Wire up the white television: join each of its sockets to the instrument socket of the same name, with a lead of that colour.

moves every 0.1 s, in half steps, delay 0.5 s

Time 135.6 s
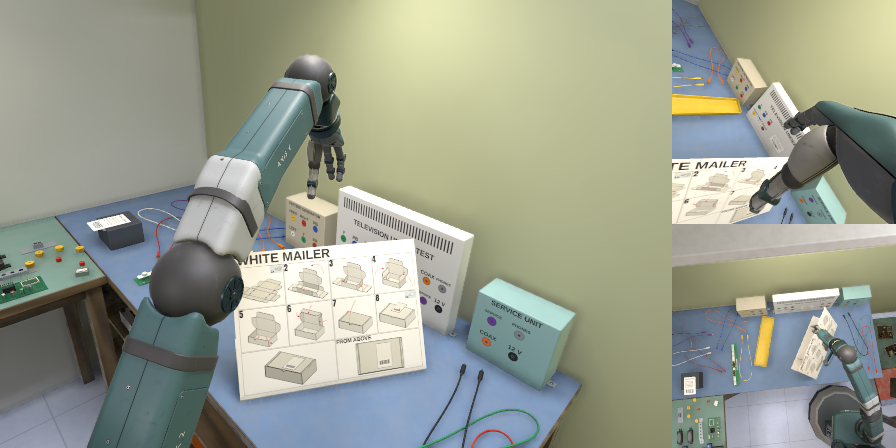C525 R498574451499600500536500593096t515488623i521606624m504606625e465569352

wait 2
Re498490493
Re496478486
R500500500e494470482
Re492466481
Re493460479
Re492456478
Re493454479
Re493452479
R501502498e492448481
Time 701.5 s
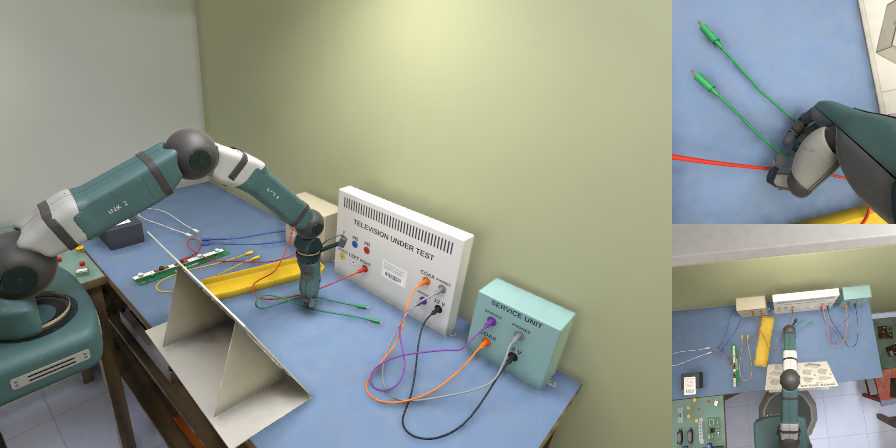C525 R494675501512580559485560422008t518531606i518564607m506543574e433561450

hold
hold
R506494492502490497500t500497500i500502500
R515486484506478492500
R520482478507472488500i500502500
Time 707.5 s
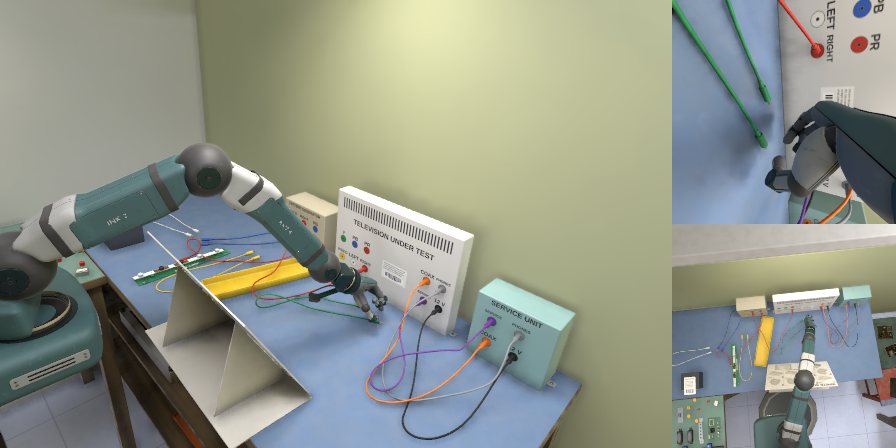C525 R538673477557578474542500591012t518528606i518566608m506543574e444566438

R500508500
hold
R500502500
hold
Rt500505500i500495500
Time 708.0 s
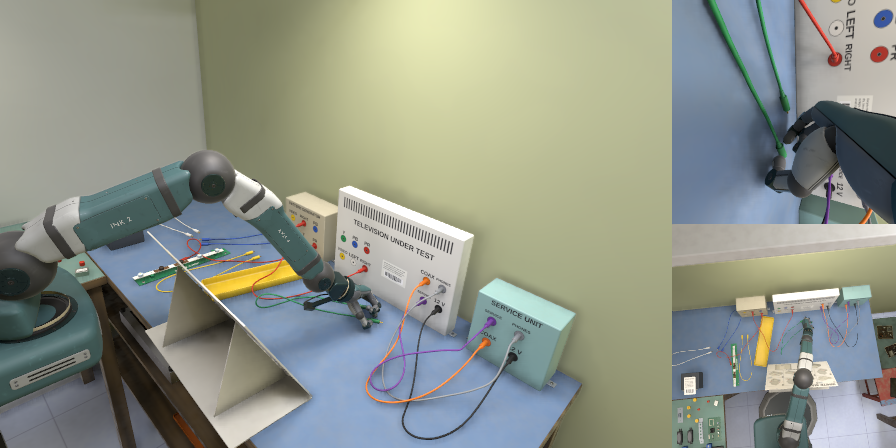C525 R535680479557578474541500591012t518528606i518566608m506543574e445570439

R500502497
R498504496
R499504494i500495500
R499504494
Rt500502500i500495500
Rt500502500i500495500
R500504497t500503500
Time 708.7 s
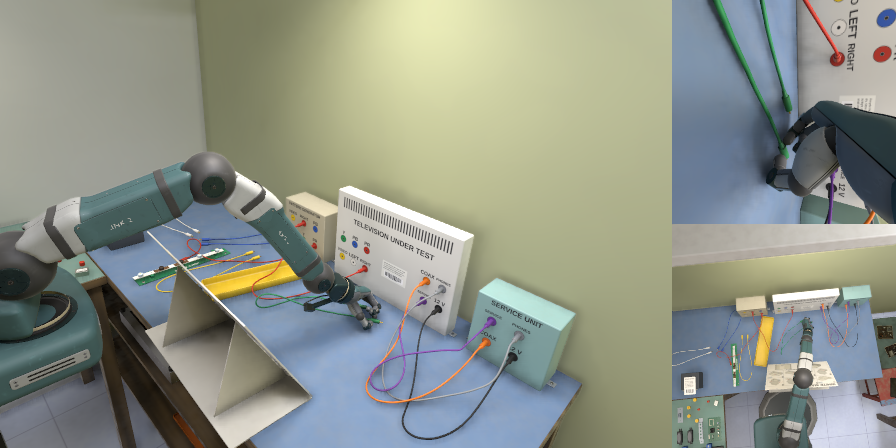C525 R535680478557578474541500591007t517532606i518563607m506543574e445570439

Rt500503500i500495500
Rt501502498i501497498
Rt501506496i501493496m500500497
Rt501509494i502490494
Rm500500497
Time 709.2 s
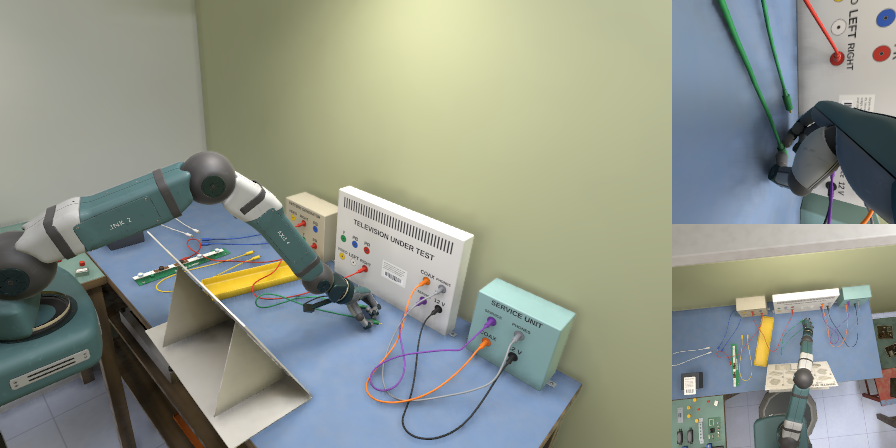C525 R535680478558578474541500591001t517534606i518558608m506543574e445570439

R498504499500500500500t501510495i502489494m500500497
Rm500500497
Rm500500497
R500502497m500500497
R498494499
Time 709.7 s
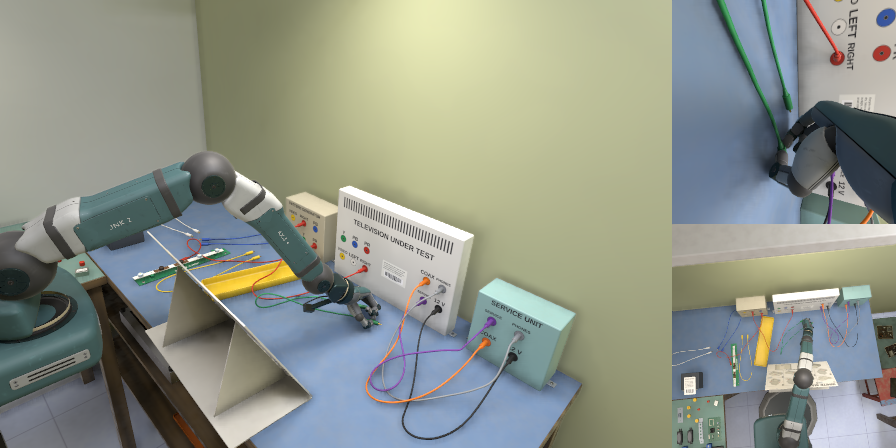C525 R535680478557578474541500591000t518535605i519557607m506543571e445570439

R496484502m500500497
R488470509500498500500t501509496i502491495m500500497
R479462511500496500500t500505498i501494497
R473460515500496500500t500504498i501495498m500501498
R472464516500496500500
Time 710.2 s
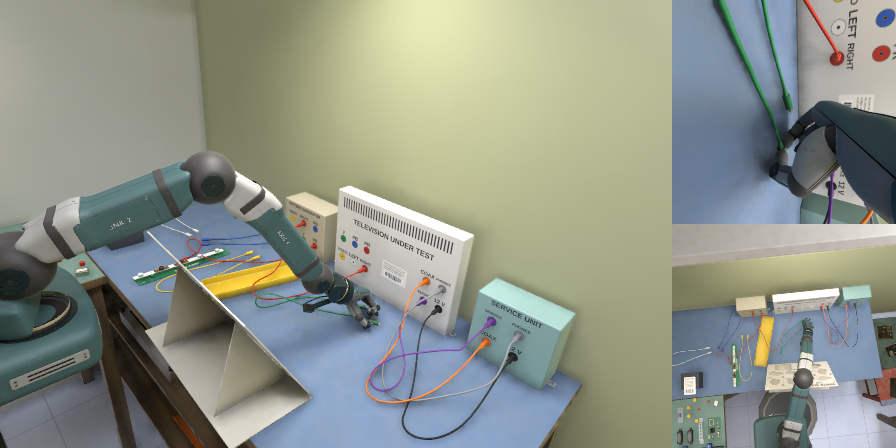C525 R535680478557578474541500591000t518535606i519557607m506543567e445569439

R483478512m500501499
R495492503
hold
hold
hold
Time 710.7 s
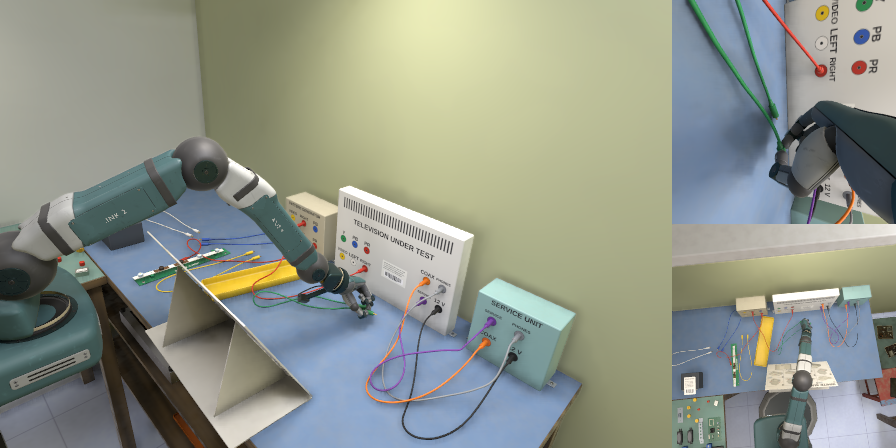C525 R530672481558578476539500592000t518535606i519556608m506544563e440560439

hold
hold
hold
hold
hold
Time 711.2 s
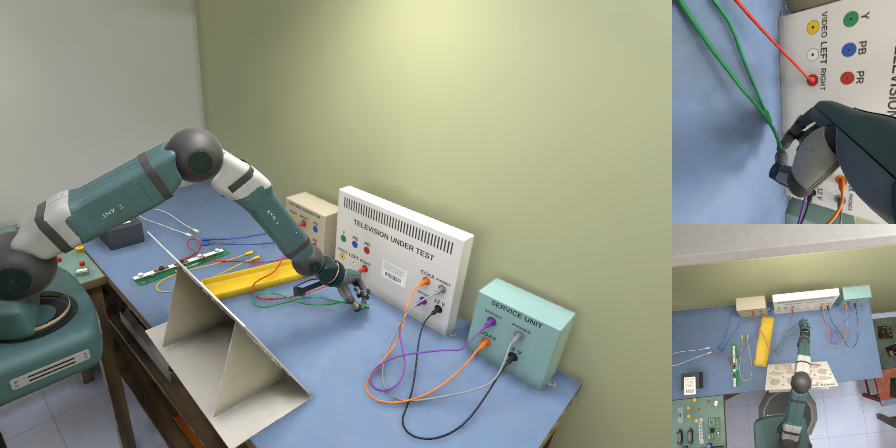C525 R529670481558578476538500592000t518535606i519556608m506545562e439559439

hold
hold
hold
hold
R482486519500496500500
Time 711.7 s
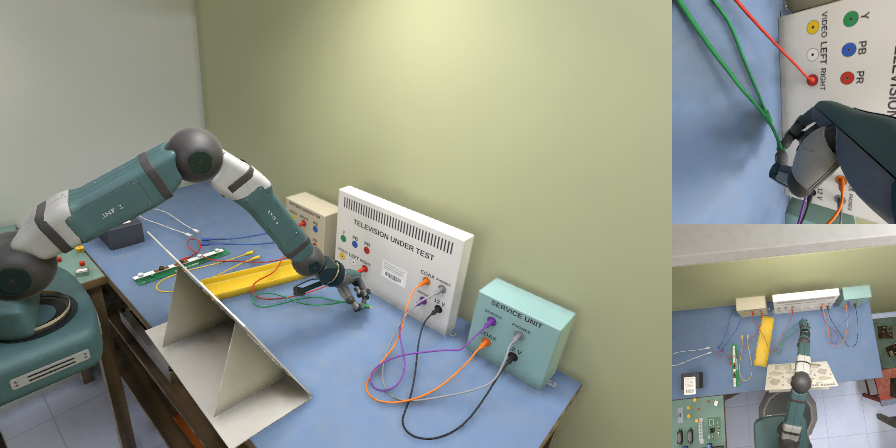C525 R529670481558578476538500592000t518535606i519556608m506545562e439559439

R463470537500490500500
R450460550500488500500
R447458555500488500500
R444462558500486500500
R442466561499486502500
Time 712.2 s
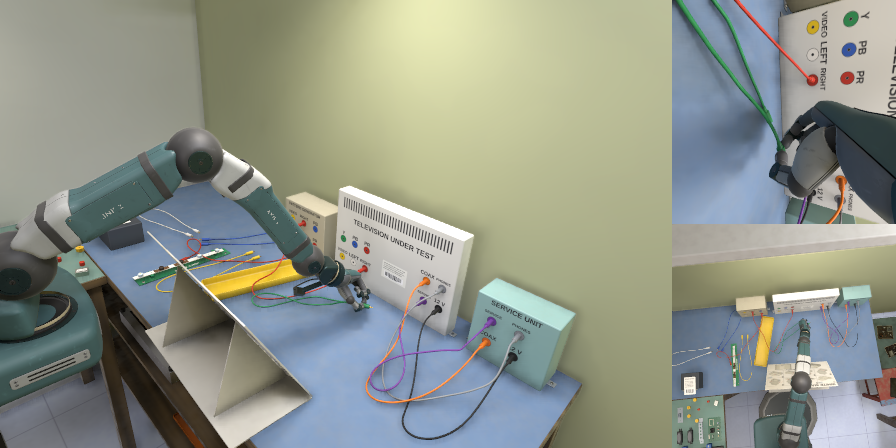C525 R528669482558578476538500593000t518535606i519556608m506545562e439558440

R440472563499486502500
R439480564500486500500
R436486564500484500500
R435488566500484500500
R435488566500484500500
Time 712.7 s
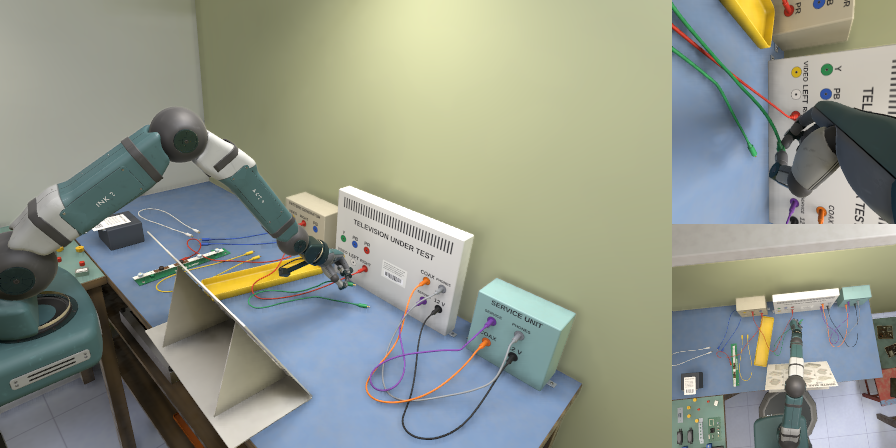C525 R514659496561577483527500596000t518535606i519556608m506545562e429549444

R434488568502484501500
R432492566502484501500
R434498565500484500500
R434502565500484500500
R434506565500484500500
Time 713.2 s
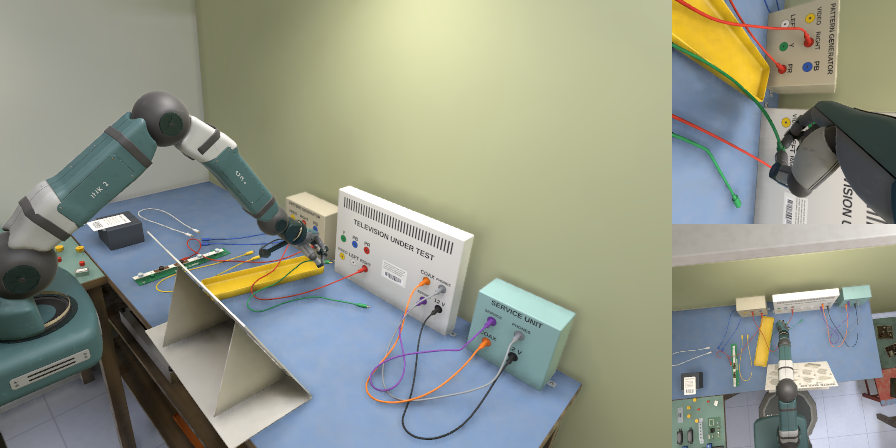C525 R498654514563577492512500599000t518535606i519556608m506545562e420545449

R432508564500484500500
R430510562502484501500
R430510562502486501500
R430512562500484500500
R429516558500484500500
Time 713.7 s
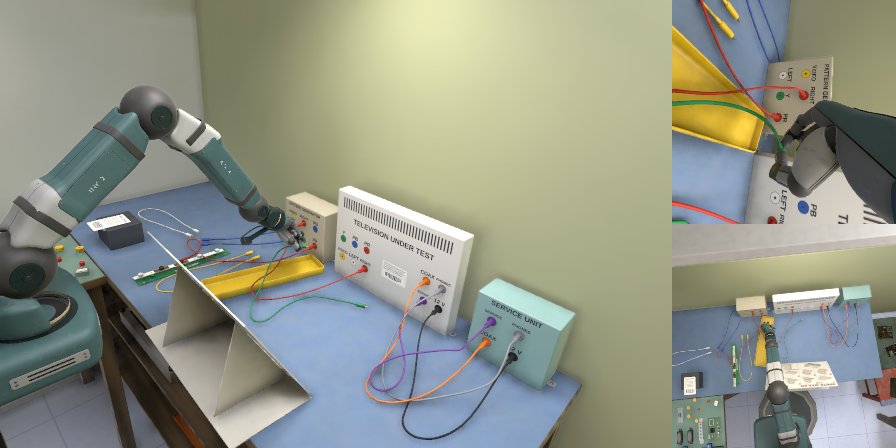C525 R480653532563577502497500600000t518535606i519556608m506545562e413545456

R430518557500486500500
R436516552500488500500
R447514542500490500500
R467508525500494500500
R485504509t501504499i501495497
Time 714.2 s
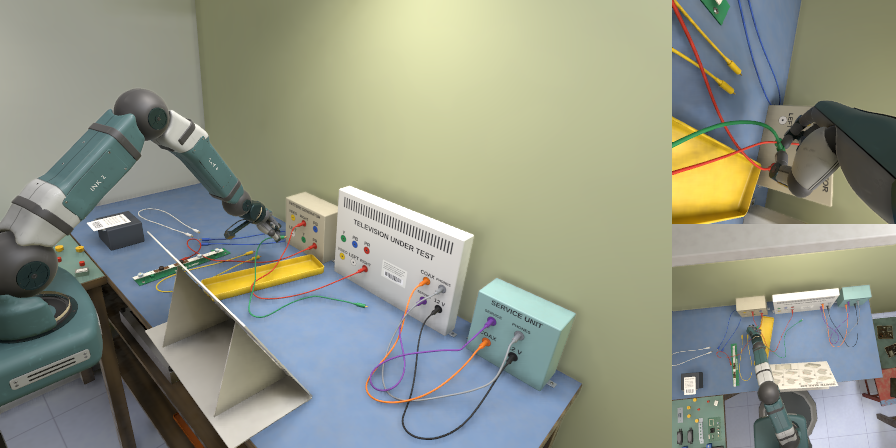C525 R462656548562577511483500599000t518535606i519556608m506545562e406549464

hold
hold
R510504510497498498500i500494496
R521510522492496497500
R527516527489492494500
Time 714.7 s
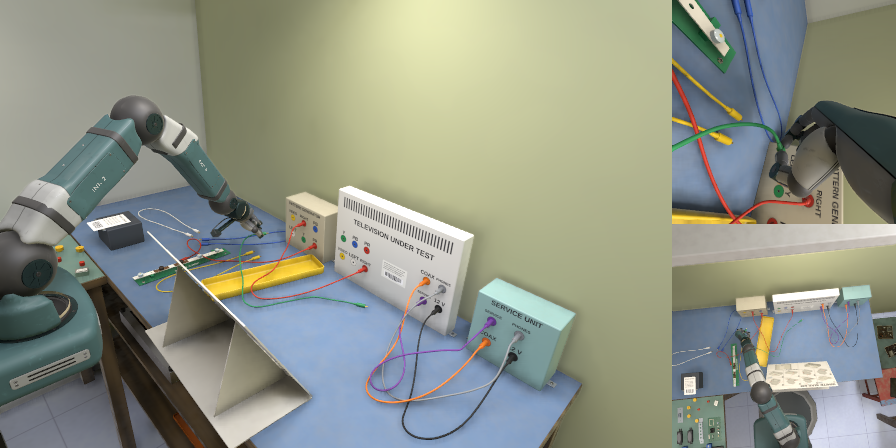C525 R449660559561578516474500597000t518535606i519556608m506545562e403552469

R529516525486490492500t500506498i501494497
R522514517482486491500
R516510512479482488500t500507497i501493496
R512508507479480488500t500506497i501494496
R512508504477480490500t500507497i501493496
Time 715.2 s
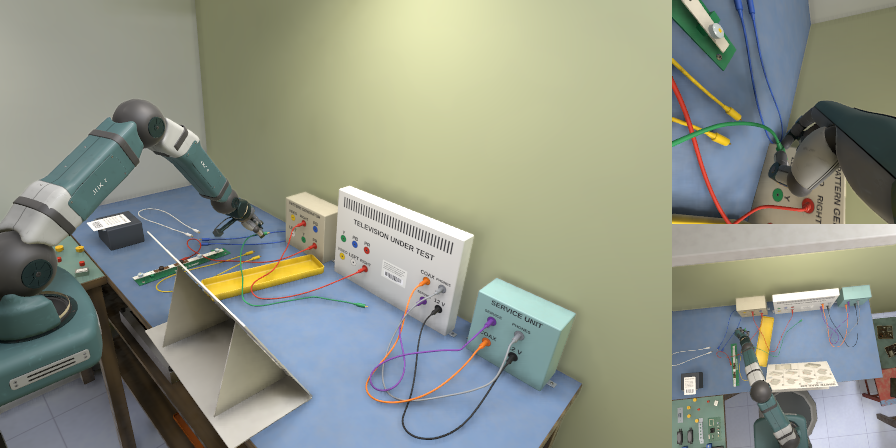C525 R452661562562577515472504596001t518535607i519556607m506545562e404556471

R510508503475478490500t500506497i501494496
R512510501475478490500
R515508504476478491500t500505497i501494497
R519508505478478493500
R525508507478478493500t500506497
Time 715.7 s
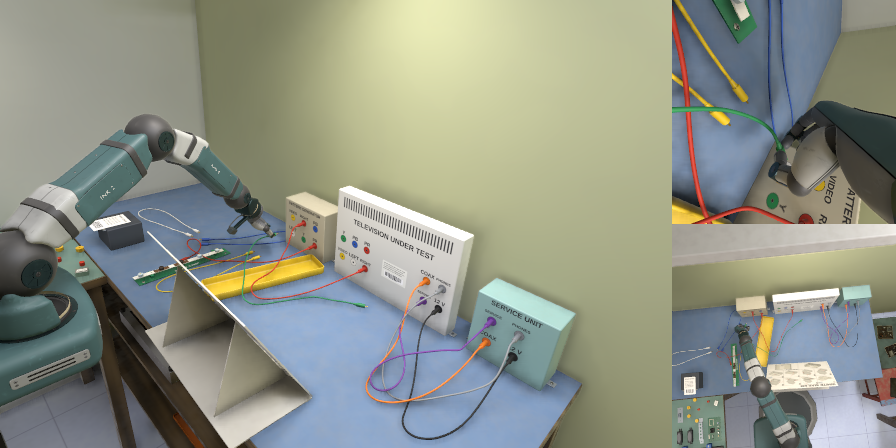C525 R457665566568573511459525588000t518535607i519556608m506545562e406563474

R528508510478478493500t500507497i502493496
R527508508481480495500t500506497i501494496
R523506506484482495500t500507497i501493496
R515502504t500508496i501492495
R506500502498496499500t500510495i502491494
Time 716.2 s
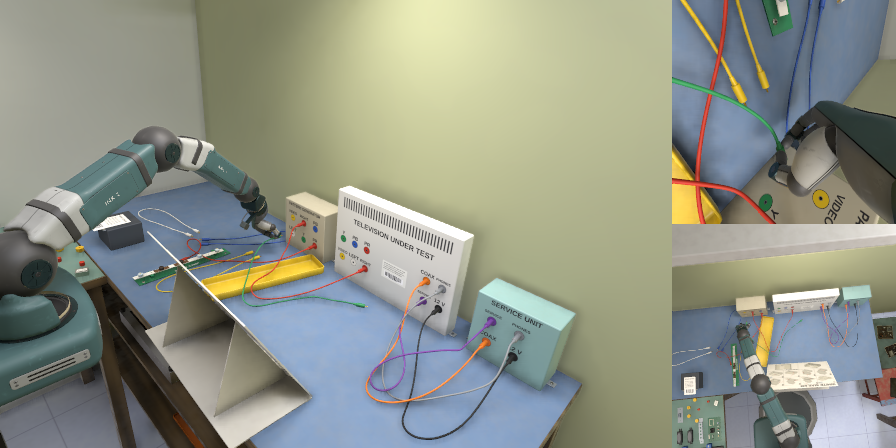C525 R462667567572569509445547569001t518535607i519556608m506545562e409572477

Rt499506497i501494496
R500500500500500500500t500505497i501495497
hold
R501500498
R508500493500502500500
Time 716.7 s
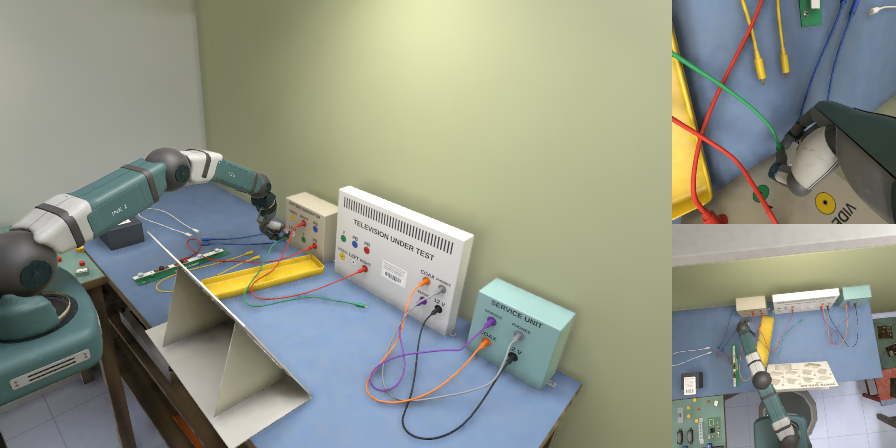C525 R467668569573568511438558553000t518535607i519556608m506545562e411581478

R514500488499504502500
R518500486499504502500
R522500485499504502500
R524500483499504502500
R524500483499504502500
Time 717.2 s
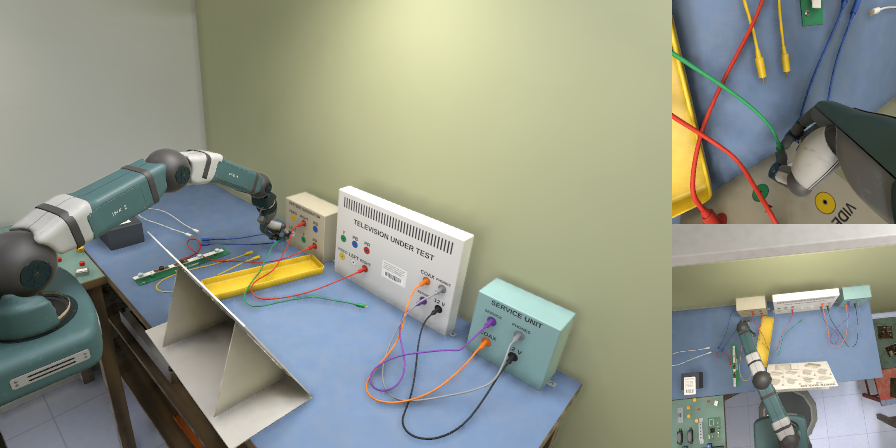C525 R468668569573568511438558552001t518535607i519556608m506545562e411581478

R522500485500504500500
R518500486500504500500t500506497i501494497
R512500491t500508496i501493496
Rt501509496i502492496
Rt501510495i502491495
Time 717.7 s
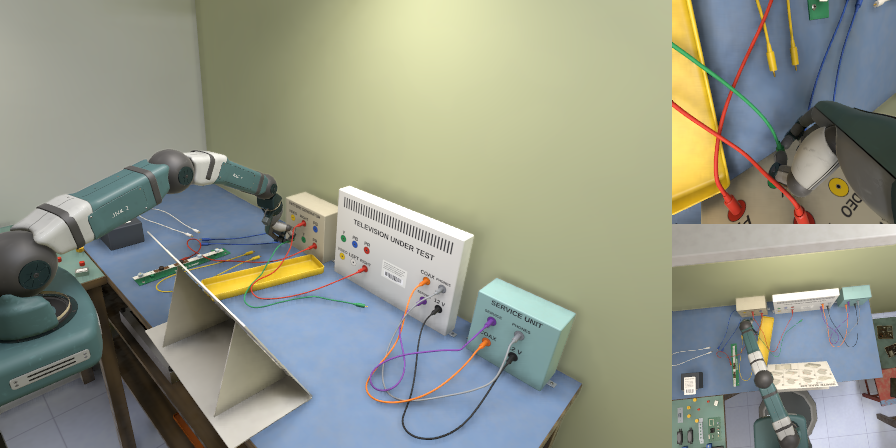C525 R473668565572569507440558554001t518535607i519556608m506545562e414581477

Rt501511494i502490494
Rt501512493i502488493
hold
R499500504499500502500
R501500506
